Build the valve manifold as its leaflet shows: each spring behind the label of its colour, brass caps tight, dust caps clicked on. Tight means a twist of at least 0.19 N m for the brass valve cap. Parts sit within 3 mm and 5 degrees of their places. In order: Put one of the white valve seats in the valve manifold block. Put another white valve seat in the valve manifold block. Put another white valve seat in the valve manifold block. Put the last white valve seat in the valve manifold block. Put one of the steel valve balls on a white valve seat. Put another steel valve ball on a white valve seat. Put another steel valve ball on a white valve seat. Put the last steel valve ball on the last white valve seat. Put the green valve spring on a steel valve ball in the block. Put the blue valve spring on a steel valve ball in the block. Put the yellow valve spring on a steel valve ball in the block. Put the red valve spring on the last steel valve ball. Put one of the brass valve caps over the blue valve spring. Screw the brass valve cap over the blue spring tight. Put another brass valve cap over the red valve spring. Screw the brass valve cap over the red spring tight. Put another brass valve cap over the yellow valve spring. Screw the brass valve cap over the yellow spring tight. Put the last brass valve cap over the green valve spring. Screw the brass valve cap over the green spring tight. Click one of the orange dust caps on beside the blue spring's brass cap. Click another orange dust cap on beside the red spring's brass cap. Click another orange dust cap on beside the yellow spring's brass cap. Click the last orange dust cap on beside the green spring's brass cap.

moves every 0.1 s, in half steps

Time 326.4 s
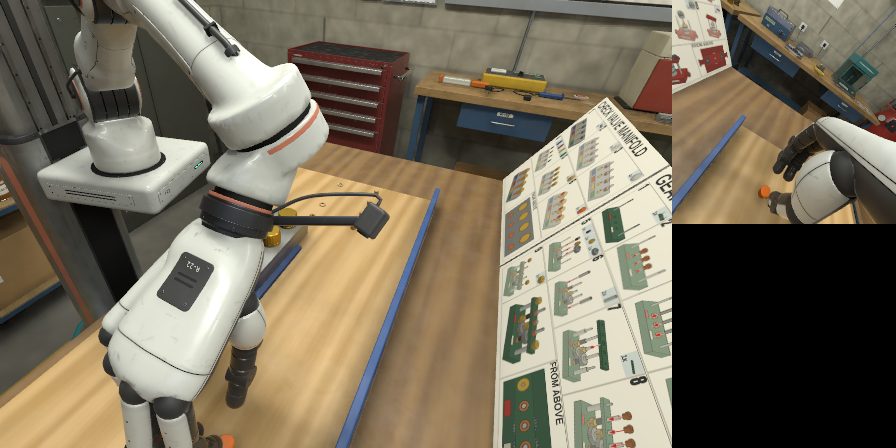C535 R477590296500600500452500412026t521543677i534590678m509590678r486557594l470556585e421505404

hold
hold
R497520501
R497542501
R497554503
R497550503
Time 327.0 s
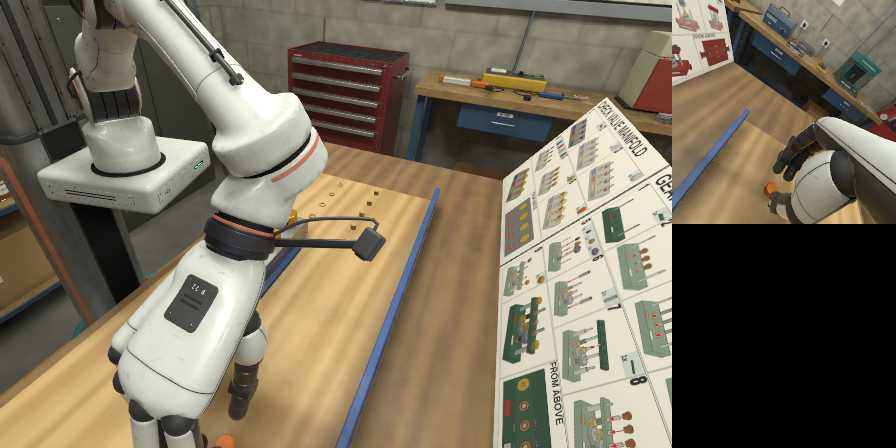C535 R477597296500600500452500412026t521543677i534590678m509590678r486557594l470556585e421507402

R497536503
R499520502t500504500i500497500m500497500
R499510502t500506500i500495500m500495500
Rt500506500m500495500
Rt500505500i500495500m500495500
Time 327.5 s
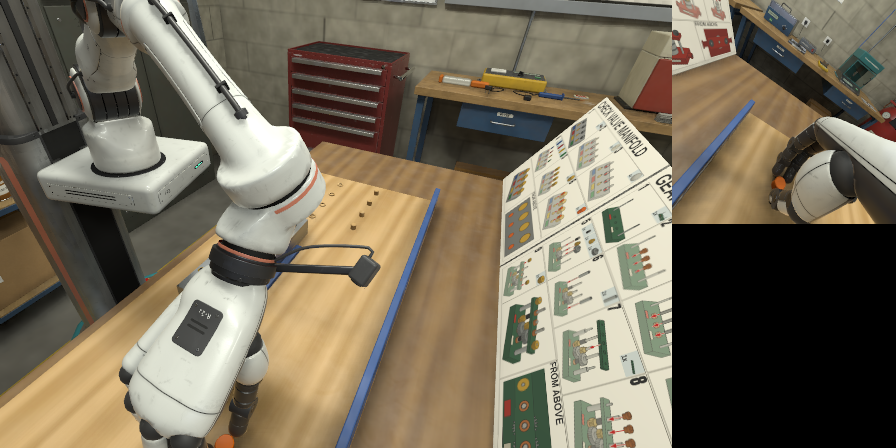C535 R477604296500600500452500412016t521548677i534585678m509586678r486557594l470556585e422509401

R497498503t500505500i500495500m500495500
Rt500500499i500495500m500499500
Rt500507498i499498499m500497498
Rt501517494i498494497m499493496r500501497l501500497
Rt503526491i497491496m499489495r500500496
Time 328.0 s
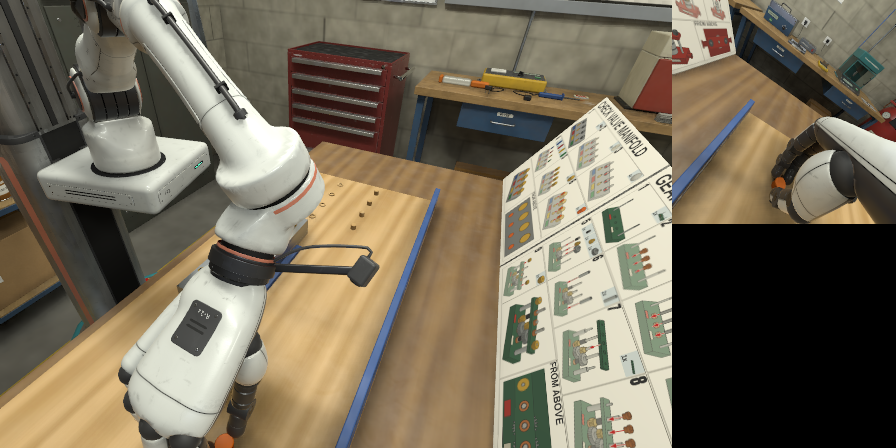C535 R476604296500600500452500412012t521550677i534582678m509583678r486557593l470556584e422509401

Ri498490496m499489495r500500496l501501496
Ri498489496m499488495r500500496l501501496
R499496502t502523492r500500496
R499494502t502524492i498488496r500501496l500501497
R498476504m500488495r500501496l500501497
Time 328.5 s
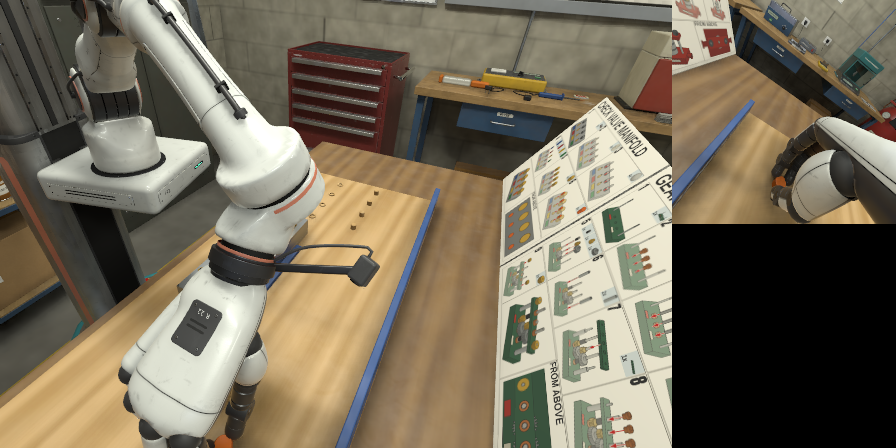C535 R476604296500600500452500412009t521552676i534582678m508582677r486557586l470557578e422509402

R497456507t503524491i497487495r499501496l500501497
R490434524t503525491m500488494r499501496l500501497
R482428547r499501497l500501497
R472438569500498500500
R467458586r500502498l500501498
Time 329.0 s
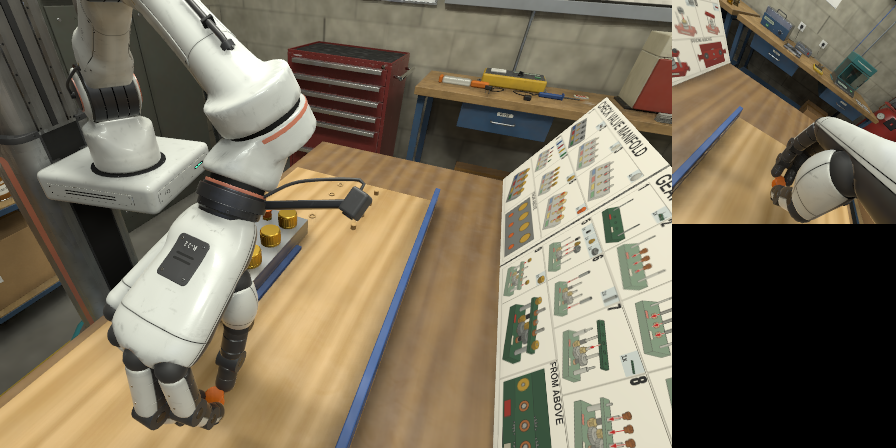C535 R474590303501600500452500412009t521552676i535582678m508582677r486558581l469559574e416496410

R464476593
R463484595
R461492596502498501500m500488495r499502499
R462496597
R462500597
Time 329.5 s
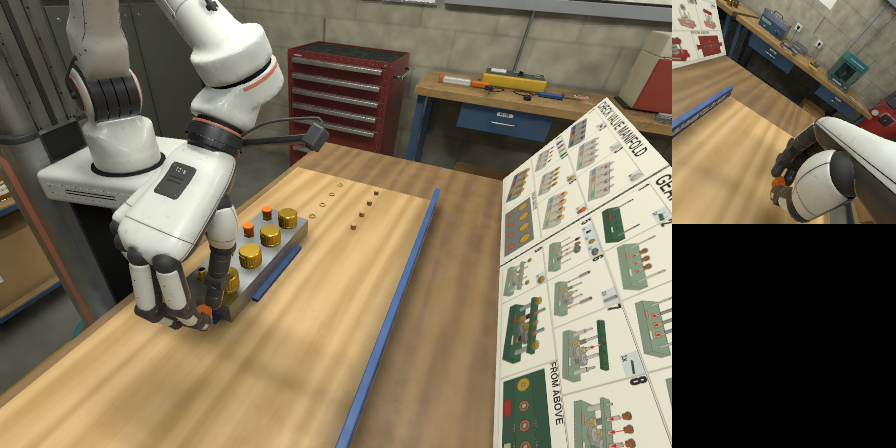C535 R463585330501600499454499411009t521552676i535582678m509582678r485561579l469560572e404480428

R463500595503498503500
R463502595
R466502590
R472506571
R480508546
